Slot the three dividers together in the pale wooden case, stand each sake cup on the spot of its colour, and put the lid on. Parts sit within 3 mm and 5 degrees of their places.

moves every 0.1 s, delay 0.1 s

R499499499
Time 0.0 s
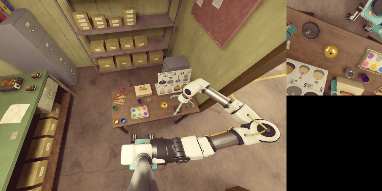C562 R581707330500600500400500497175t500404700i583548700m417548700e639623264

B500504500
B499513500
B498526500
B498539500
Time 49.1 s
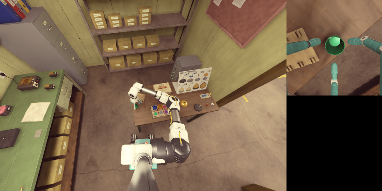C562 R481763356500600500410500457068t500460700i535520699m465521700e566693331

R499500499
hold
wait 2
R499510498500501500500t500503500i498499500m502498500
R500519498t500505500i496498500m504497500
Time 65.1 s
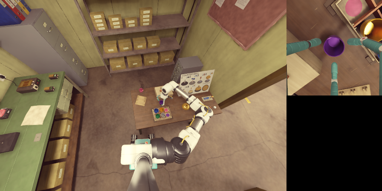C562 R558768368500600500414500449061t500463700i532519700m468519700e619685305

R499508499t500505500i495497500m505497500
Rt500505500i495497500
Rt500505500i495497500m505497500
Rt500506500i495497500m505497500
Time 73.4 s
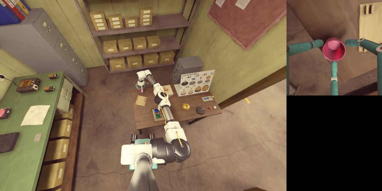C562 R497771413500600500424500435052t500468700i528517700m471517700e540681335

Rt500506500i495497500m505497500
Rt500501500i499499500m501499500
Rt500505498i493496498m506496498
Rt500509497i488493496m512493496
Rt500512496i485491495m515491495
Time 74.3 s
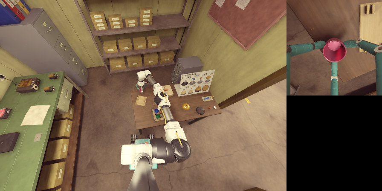C562 R497770413500600500424500435045t500472699i525515699m475515699e541680336

R505450494500493500500
R513445487500488500500
R521448479500483500500
R532463470500480500500
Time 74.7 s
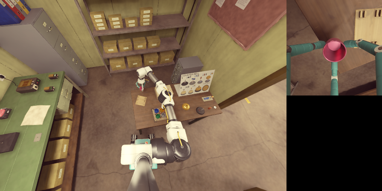C562 R500754410500600501430500428045t500472699i525515699m475515699e556675337

R541479462499479500500
R546491458499479500500
R548497456499479500500
R548499456499479500500
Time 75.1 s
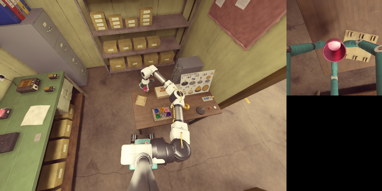C562 R513746398500600501450501413045t500472699i525515699m475515699e580676333

R547499456499479499500
R547499456499478499500
R547499456499478499500
R547498456499479500500
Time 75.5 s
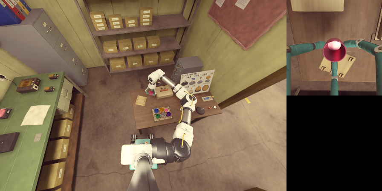C562 R530747384500600501474501403045t500472699i525515699m475515699e600677324

R547498456499479500500
R548499457499479500500
R548499457499479500500
R547498457499479500500
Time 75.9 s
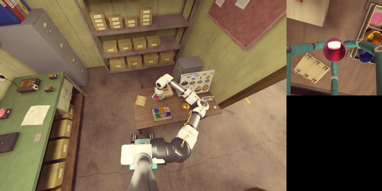C562 R544747371500600501496501400045t500472699i525515699m475515699e614676314

R547499457499479499500
R546503457499479499500
R544510459499481499500
R536524466499486500500
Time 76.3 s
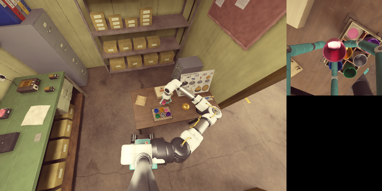C562 R563747355500600501524501403045t500472699i525515699m475515699e631673294

R526535475499491500500
R515537486
R506530493
R502518497
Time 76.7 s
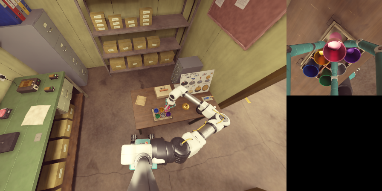C562 R571759347500600500535500406045t500472699i525515699m475515699e635675286

hold
R499501499
hold
R499499499501500500500
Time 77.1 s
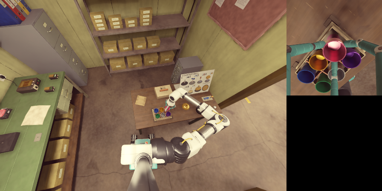C562 R572762347500600500535500406045t500472699i525515699m475515699e635675286

hold
R499498499
R499504500
R498514501
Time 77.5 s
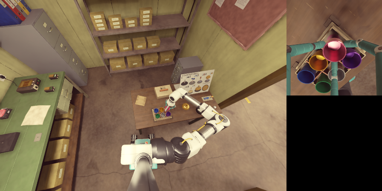C562 R572762347500600500535500406045t500472699i525515699m475515699e635675286

R499521500
R499519500
R499511499
hold
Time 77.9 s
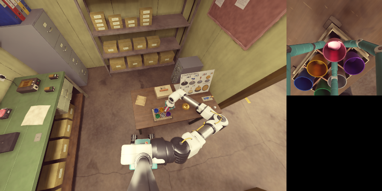C562 R572769347500600500535500406045t500472699i525515699m475515699e634677286

hold
R499500499
hold
Rt500510498i485492496
Rt500508498i488494497m511494497
R499499499t500503499i496498499m504498499
Rt500499500i501500500m499500500
Rt500499500i501500500m499501500
R499498499t500498500i501501500m499501500
Rt500498500i502501500m498501500
R499495500t500494500i505503500m495502500
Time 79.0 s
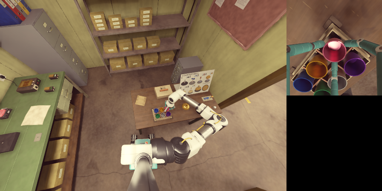C562 R572769347500600500535500406050t500469699i527516699m473516699e634678286

R499487501t500491500i508504500m492504500
R498478505t500492500
R498471519500501500500i504502500
R497470536500503500500
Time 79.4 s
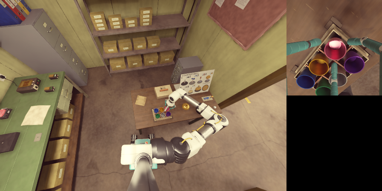C562 R572764350500600500534501406067t500460699i535520699m465520699e634676288

R496475553500504500500e481497533
R495482561500505500500
R495487565500506499500
R495490566500506499500
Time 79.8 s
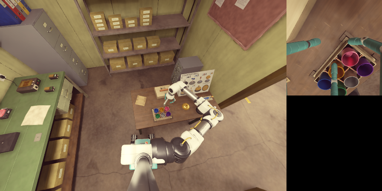C562 R571757366499600500530500405068t500460699i535520699m465520699e629676296

R496492566501506499500
R496493566501505500500
R496495564501505500500
R496497560501505500500
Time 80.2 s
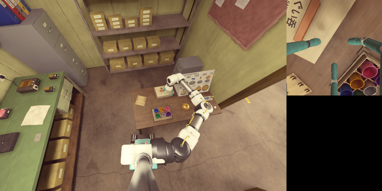C562 R570755392499600499523499403068t500460699i535520699m465520699e613677314

R496501548
R497504534
R498504518
hold
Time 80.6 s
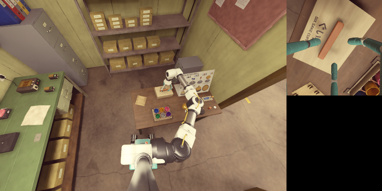C562 R569756406499600499520499402068t500460699i535520699m465520699e602676323

R500499501
hold
hold
hold
hold
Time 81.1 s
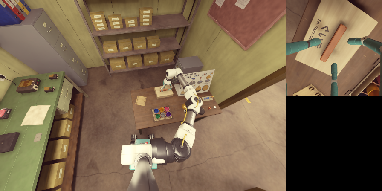C562 R569756407500600500520500402068t500460699i535520699m465520699e601676323

hold
R499499500
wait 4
R499508498t500505500i495497500m505497500
R499518498t500511500i490495500m509494500
